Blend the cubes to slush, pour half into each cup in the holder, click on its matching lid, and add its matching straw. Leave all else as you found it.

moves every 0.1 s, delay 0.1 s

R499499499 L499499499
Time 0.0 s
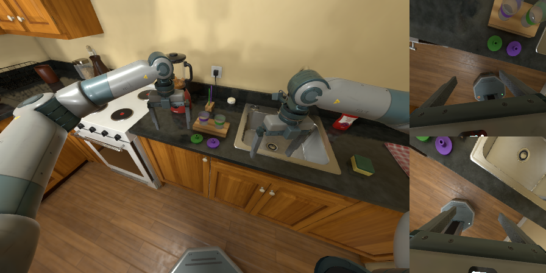C544 R559606331500600500600500505128e639550305 L460605370500600500600500505128e389556327 E497545

R499502499 L499502499
R499509499e499510501 L499509498e501510501
R499518499e499520501 L500519498e501520501
R499526499e499528501 L500526498e501528501
R499527499e499531501 L500528499e502531501
R499524499e499527501 L499524499e501528500
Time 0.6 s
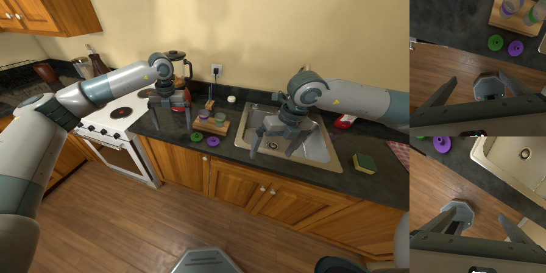C544 R559606331500600500600500505128e639550305 L460606370500600500600500505128e389556327 E497545

R499516499e498519502 L499516499
hold
hold
hold
hold
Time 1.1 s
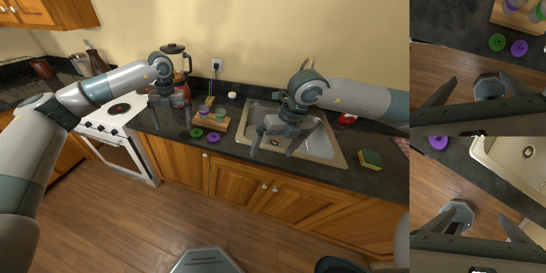C544 R559605331500600500600500505128e639550305 L460605370500600500600500505128e390556327 E497545

B500501499
B503506496
B507514491
R498499499 B512523485
B516531480
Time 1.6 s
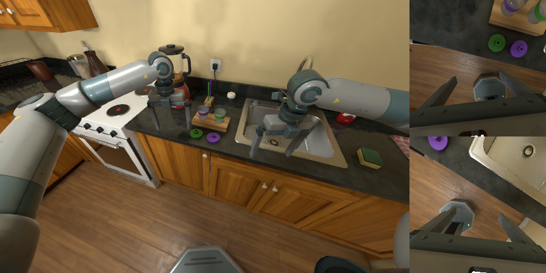C544 R558606332500600500600500505128e638550306 L460605371499600500600501505128e389556327 E497545

B521539475
B524546470
B527551466
B530555463
B533559460
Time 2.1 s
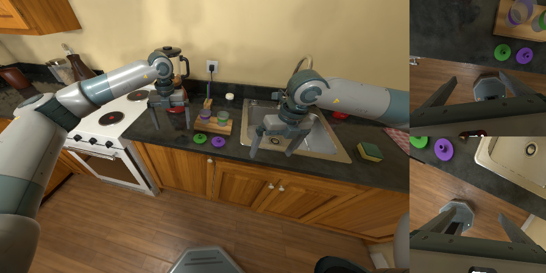C544 R559606331500600500600500505128e640550306 L460605371500600500600500505128e391556325 E497545

B534561459
B534562458
B533562459
B533561459
B531558461
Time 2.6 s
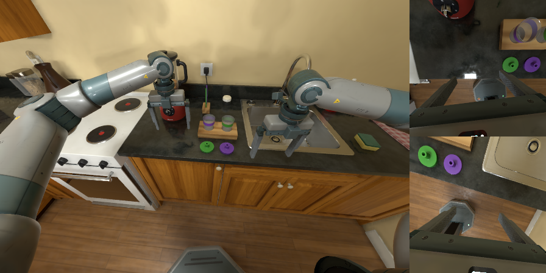C544 R559606331500600500600500505128e641550306 L460605370500600500600500505128e392556324 E497545

B529553464
B526548468
B523542472
B518536476
B514528482
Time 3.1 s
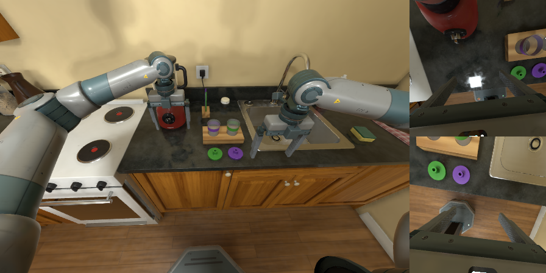C544 R559605331500600500600500505128e641550305 L461605370500600500600500505128e391556325 E497545

B510519487
B505510493
hold
hold
hold
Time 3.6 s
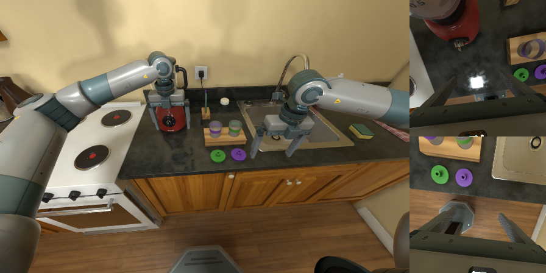C544 R559605331500600500600500505128e639550305 L461605370500600500600500505128e390556327 E497545

hold
hold
hold
hold
hold
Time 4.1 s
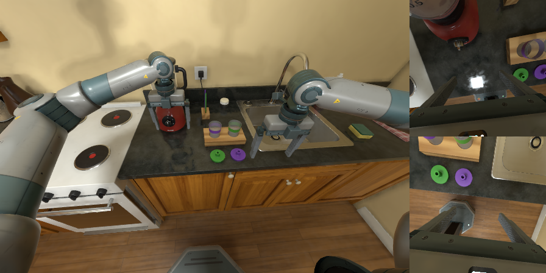C544 R559606331500600500600500505128e639550305 L460605370500600500600500505128e390556327 E497545

hold
hold
hold
R499494499500500500460 L498500500501500498460
R499487499500500500460 L498501501501499496460e492500496
R499473499500499500460 L496503503503497491460
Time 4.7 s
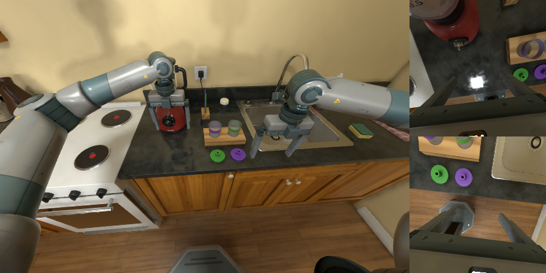C544 R559605331500600500600500505126e639550305 L460605370500600500600500505113e389556327 E497545

R499460498500499500460 L493504504504496487466
R499447498500498500460 L491506507506495482500
R498438498500498500480e493469504 L490507508507494479500
R499437499e494459500 L490507509507494477500
R499443498500499499500e494459499 L491506509507493477500
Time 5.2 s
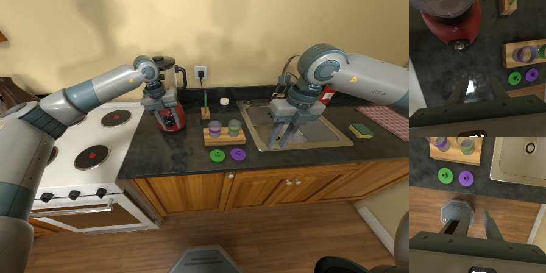C544 R559590331499600500600501507037e638543306 L458607373518598506598482510054e379561321 E497545

R500456498500499499500e494465498 L492504508508493476500
R500469498e495476499 L492503508508493476500
R500482499e497485499 L492503508508494476500
Re498495501 L492502508508494477500
L493501507508493477500
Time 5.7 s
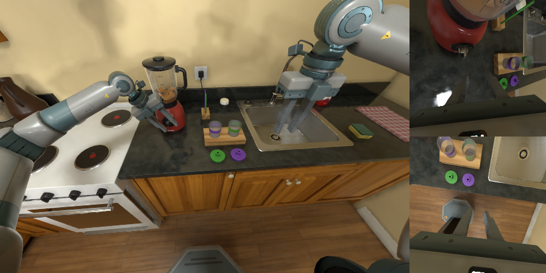C544 R559573331500600500600500508037e636530305 L455609377547586519585450515054e364572307 E497545

L493500506508493476500
L492500507508493476500
L491501507507493476500
L489502509507493476500
L487504510507493476500
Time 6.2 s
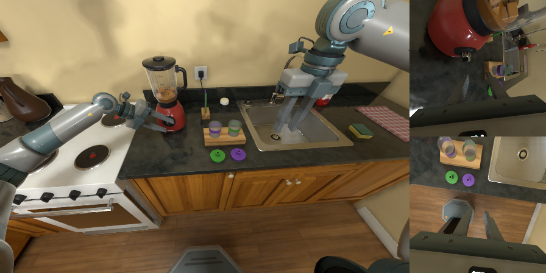C544 R559572331500600500600500508037e636529305 L452610380569564532563424515054e354584292 E497545

L483506513508493476500
L480509516508493477500
L478510517508494479500
L478511517507494481500
L483509513505495485500
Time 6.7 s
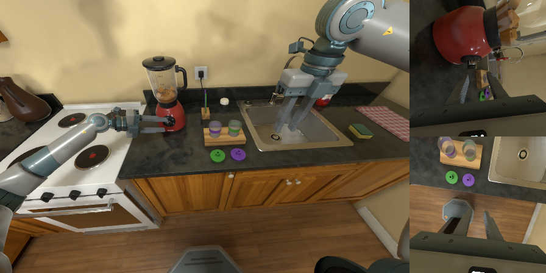C544 R559572331500600500600500508037e636529305 L446613385582536544535407511054e353598280 E497545

L488506508503496489500
L493502504502498494500
L497501502
L499500501
hold
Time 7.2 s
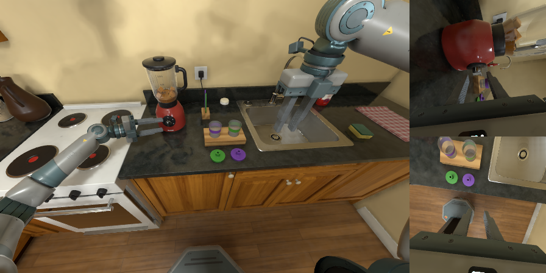C544 R559572331500600500600500508037e636529305 L441616389585521549520402508054e356607276 E497545

hold
L500499499
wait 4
R500499498 L500498498
hold
hold
R501499498
Le499497502
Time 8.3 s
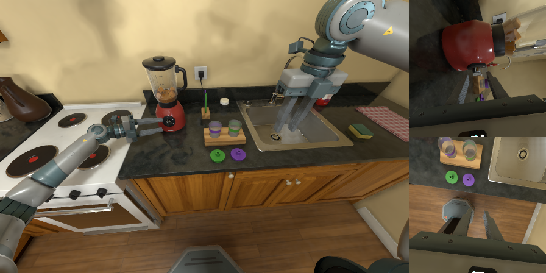C544 R559572331500600500600500508037e636529305 L441616389585521549520402508054e356607276 E497545

hold
hold
R500499499 L503499500
L506500502
L512502505
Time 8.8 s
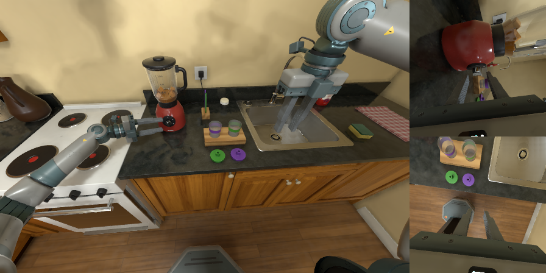C544 R559572331500600500600500508037e636529305 L441616390585521549520402508054e355606276 E497545

L516503508
L520504511
L521504512
L518503510
L513502506
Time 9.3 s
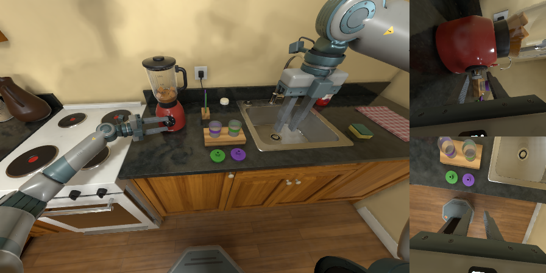C544 R559572331500600500600500508037e636529305 L448617393585521549520402508054e359608280 E497545

L507500503
hold
hold
L501499499500500500460
L501499499500500500460
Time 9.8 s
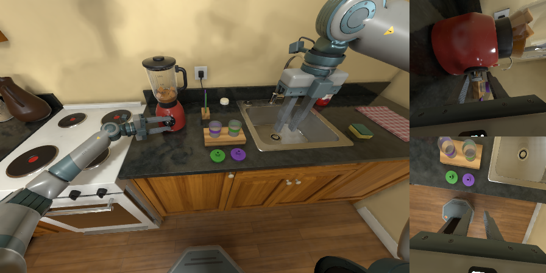C544 R559572331500600500600500508037e636529305 L450618395585521549520402508053e361609283 E497545

L500499499500500500461
hold
hold
L500497499500500502500
L500498499500500504500
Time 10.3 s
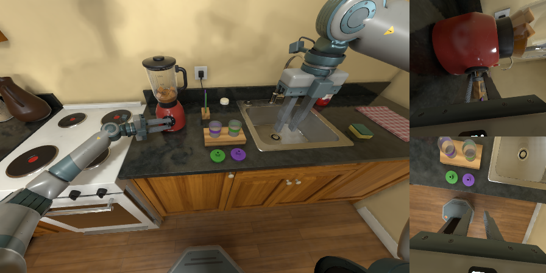C544 R559572331500600500600500508037e636529305 L450618395585522549521402508033e361609283 E497545

L501498499500501508500
L501498499499501513500
L501499499499501518500
L500499499499502521500
L500500499499502523500
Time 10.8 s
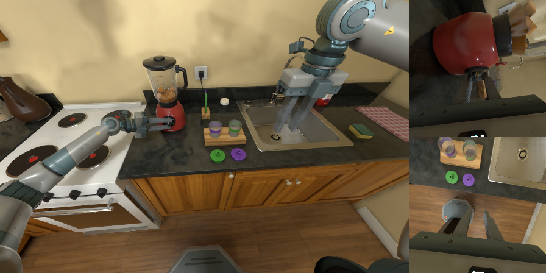C544 R559572331500600500600500508037e636529305 L450619395580536548536407509033e359602286 E497545

L500500499499502524500
L499500499499502524500
L499500498498502524500
L499500498498502524500
L499500499498502524500
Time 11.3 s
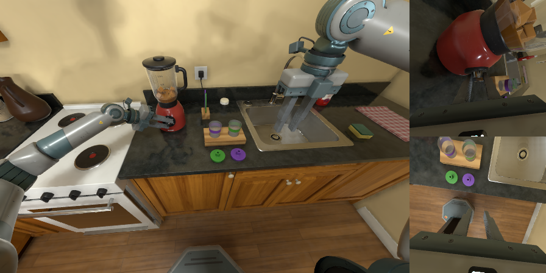C544 R559572331500600500600500508037e636529305 L449619395564562545566425511033e357588294 E497545

L499499499498502524500
L499499499498502524500
L499499499498502524500
L499499499498502524500
L498499499498502524500
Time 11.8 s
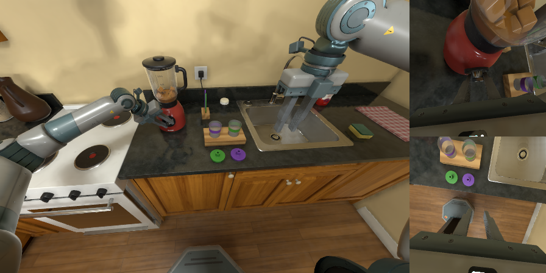C544 R559572331500600500600500508037e636529305 L449620395540582542587452511033e363578304 E497545

L498499499498503525500
L498499499498503525500
L498499499498502525500
L498499499498502524500
L498499498498502524500
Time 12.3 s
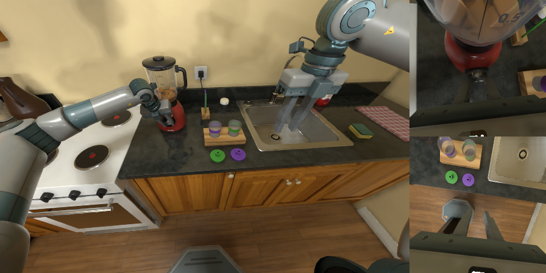C544 R559572331500600500600500508037e636529305 L448620394510592539598485510033e373569315 E497545

L498499498498502525500
L498499498498502525500
L498499498498502525500
L497499498498502525500
L497498498498502525500
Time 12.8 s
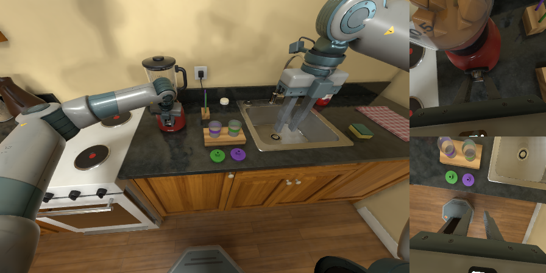C544 R559572331500600500600500508037e636529305 L447620394479591536598520508033e387562325 E497545

L498498498497502525500e543483519
L498498498497502524500e543472518
L498498498497502524500e546466516
L498498498498502522500e546466514
L498498498498502520500e543472511
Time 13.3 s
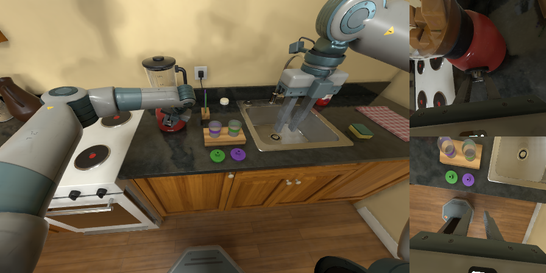C544 R559572331500600500600500508037e636529305 L446620394450579534585552505033e403553333 E497545

L498498498498501515500
L498498498499501510500e525486505
hold
hold
hold
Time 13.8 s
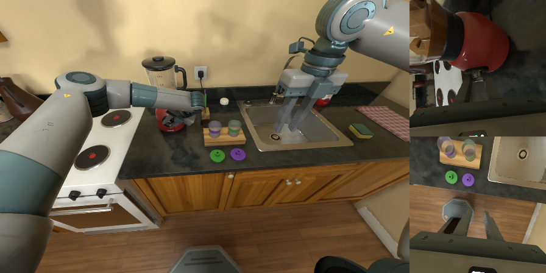C544 R559572331500600500600500508037e635529305 L445620394437570534575566503033e415545335 E497545

hold
hold
hold
hold
E503494
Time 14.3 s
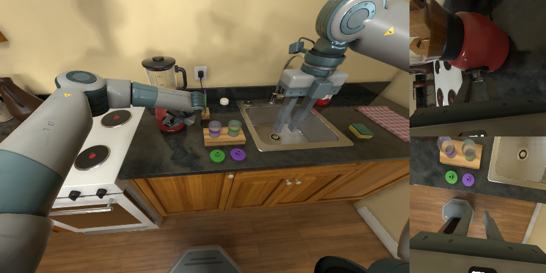C544 R559572331500600500600500508037e636529305 L445620394437570534575566503033e415545335 E497545

E508481
E513471
E512473
hold
hold
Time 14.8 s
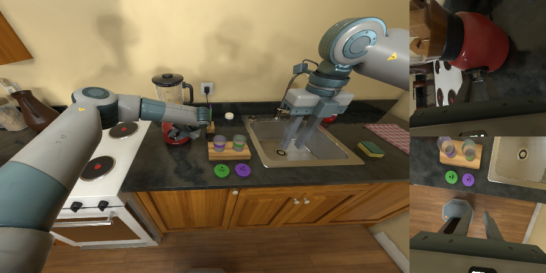C539 R564575327500600500600500504037e639531297 L453622395438570537575566499033e420547338 E500539

hold
hold
hold
hold
hold
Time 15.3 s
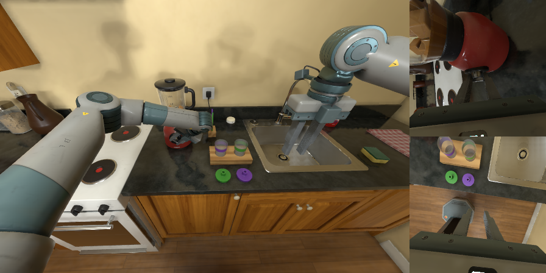C538 R564575326500600500600500503037e639532296 L454622395439570537575566499033e421547338 E500538

hold
hold
R498499498
R496499499500500501500
R493500499500501503500
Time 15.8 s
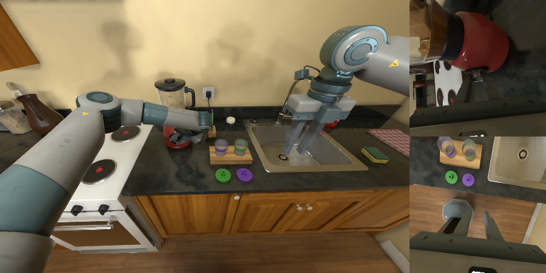C538 R564575326500600500600500503037e639532296 L454622395439570537575566499033e421547338 E500538

R490501499500502504500
R487502499500503506500e501502499
R483502500500504507500e501501499
R479503501500506509500e501502499
R475502501499507511500e501504500
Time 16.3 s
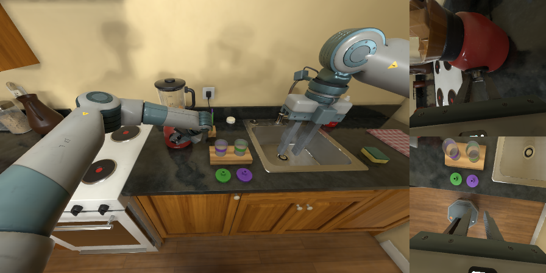C538 R560576326493600500600507499037e640532296 L454622395439570537575566499033e421547338 E500538

R472502502499508513500e501505500
R469501502498509514500e502506500
R466500503498510516500e502507500
R463499503497511518500e501507500
R460497504497512519500e502508500
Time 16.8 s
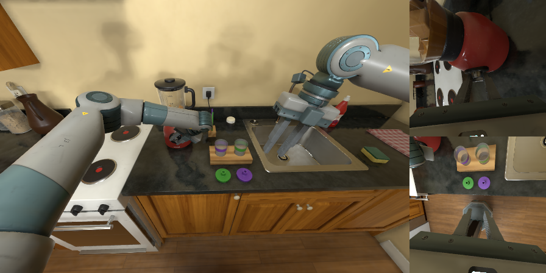C538 R549577328475597499596525487037e640533295 L454622395439570537575566499033e421547338 E500538

R458494506496513521500e503509499
R457491507495514522500e503509499
R456488509494516524500e503509498
R456484511493517525500e503509498
R456480513492518526500e503511499
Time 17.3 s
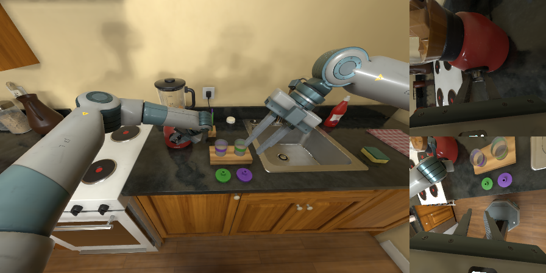C538 R532574331448585500581549467037e641536295 L454622395439570537575566499033e421547338 E500538

R458476516491518527500e503511499
R460472518490519528500e504511498
R463469522489520529500e505511497
R467465525488521531500e504512497
R472461528487521532500e504512497
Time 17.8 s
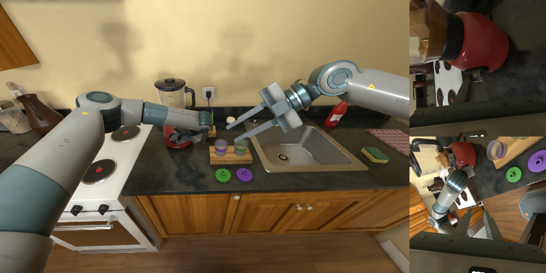C538 R516565339421561508547567442037e643539294 L454622395439570537575566499033e421547338 E500538

R478458531486521533500e505512496
R485457535485521533500e504511497
R492456538485521534500e505511496
R500455541485522535500
R508454543483522536500
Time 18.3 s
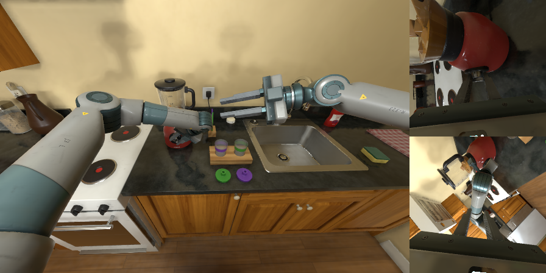C538 R509548352406525524496563422037e644543292 L454622395439570537575566499033e421547338 E500538

R516452544480521538500
R523448543474520543500
R528444541464518548500
R530445537456514552500
R529451533452509552500e497500504
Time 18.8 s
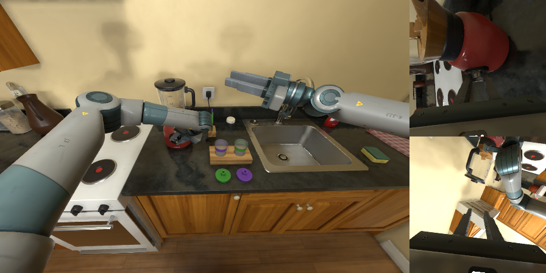C538 R517529370414486549449515415037e646545290 L454622395439570537575566499033e421547338 E500538

R528460530451505551500e497498504
R527469528452503549500
R527478527453503549500
R527486526454503548500e496495505
R527495525454504547500
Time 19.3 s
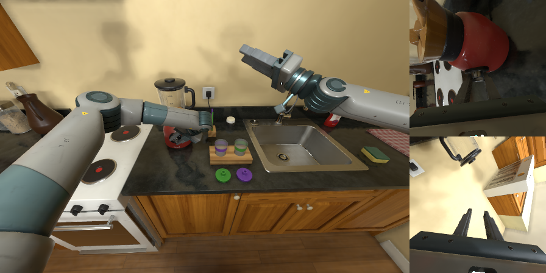C538 R529515383434473570465429439037e645544291 L454622395439570537575566499033e421547338 E500538

R526503523456504545500
R525511520457505544500e496494504
R523517517458506542500e496494504
R521522513459507541500e497493503
R518526509461508539500e496493504
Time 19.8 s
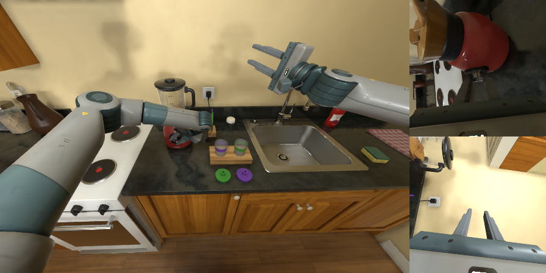C538 R540518392452486587519402494037e644542292 L454622395439570537575566499033e421547338 E500538

R516530505462509537500e496494504
R513533501464510534500e496493504
R511534496465510532500
R509534492467511529500
R508535489468511527500
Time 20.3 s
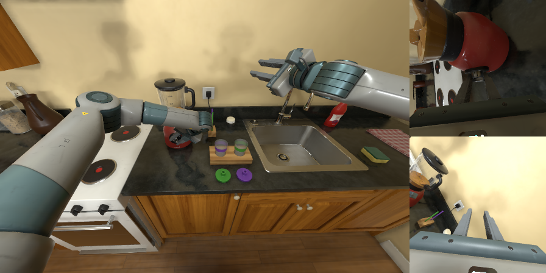C538 R546531394465512593565432534037e644539292 L454622395439570537575566499033e421547338 E500538

R507536487470512524500e497495503
R506537484471512522500e496494503
R506537482472513519500e497494503
R506537481474513516500e496495504
R507537480475513512500e496494504
